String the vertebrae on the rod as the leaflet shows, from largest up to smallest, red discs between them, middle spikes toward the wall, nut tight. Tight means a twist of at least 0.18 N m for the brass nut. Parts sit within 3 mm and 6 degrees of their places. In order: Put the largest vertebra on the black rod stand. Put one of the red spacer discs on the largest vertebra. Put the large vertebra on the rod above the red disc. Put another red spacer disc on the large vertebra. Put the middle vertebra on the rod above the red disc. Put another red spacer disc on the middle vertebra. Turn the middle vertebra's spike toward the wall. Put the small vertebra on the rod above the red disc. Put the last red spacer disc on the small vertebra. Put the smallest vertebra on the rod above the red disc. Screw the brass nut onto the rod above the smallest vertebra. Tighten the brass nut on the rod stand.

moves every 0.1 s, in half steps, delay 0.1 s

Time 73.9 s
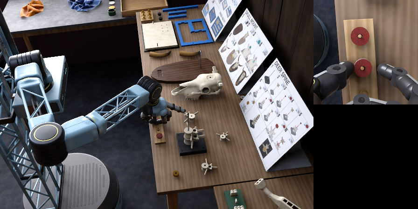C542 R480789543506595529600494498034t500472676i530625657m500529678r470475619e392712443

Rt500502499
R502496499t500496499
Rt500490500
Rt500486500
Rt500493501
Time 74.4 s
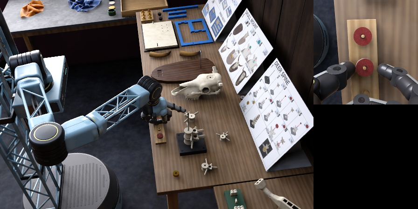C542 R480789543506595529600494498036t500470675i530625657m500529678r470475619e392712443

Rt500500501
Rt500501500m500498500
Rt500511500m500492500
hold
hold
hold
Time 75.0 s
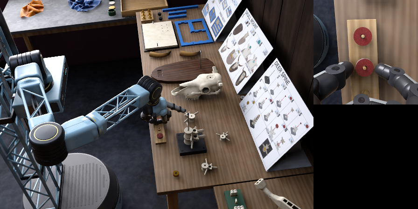C542 R480789543506595529600494498029t500471676i530625657m500523678r470475619e392712443

Rm500498500
Rt500503500m500496500
Rt500504500m500495500
Rt500505500m500494499
Rt500505499m500493498
Rt500505498m500492496
Rt500505497
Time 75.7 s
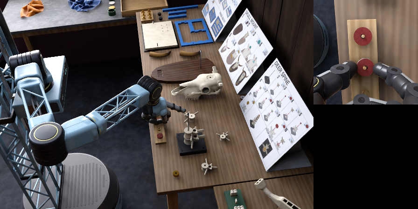C542 R480789543506595529600494498023t500475677i530625657m500521679r470475619e392712443

hold
hold
R501494502
R501486502
R500472500
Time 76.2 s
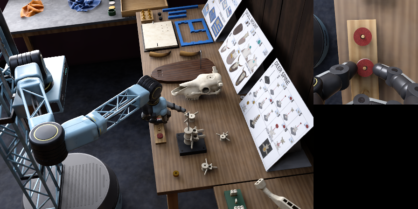C542 R480788543506595529600494498022t500475675i530625657m500521678r470475619e392711443

R502458495499502498500
R512442482499510498500
R522426462500520500500e480462494
R534416443503530501500e473456492
R542410431500540500500e471448493
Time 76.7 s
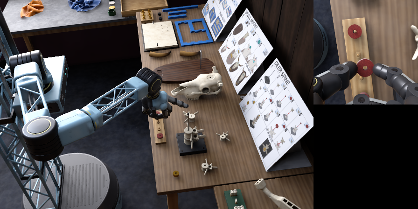C542 R483774538510595528599493489022t500475675i530625657m500521678r470475619e389704443

R547410423500548500500
R548416420500550500500
R552420416500550500500
R557424416500548500500
R559432426500540500500
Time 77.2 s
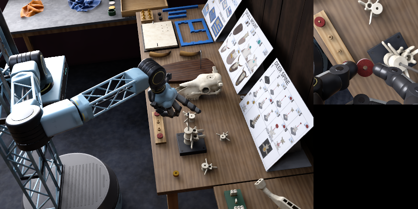C542 R496752517520595523586494449022t500475675i530625657m500521678r470475619e383690442

R557442436499530498500e511472510
R550460454499520498500
R542476472
R527488488497504499500
R513496499
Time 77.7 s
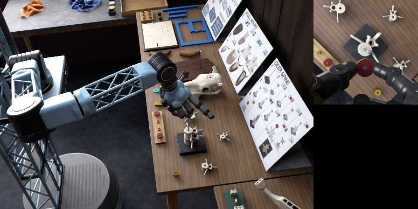C542 R509741504524595519574494433022t500475675i530625657m500521678r470475619e385683445

hold
hold
hold
R501500502
R504502505
R508504508500502500500
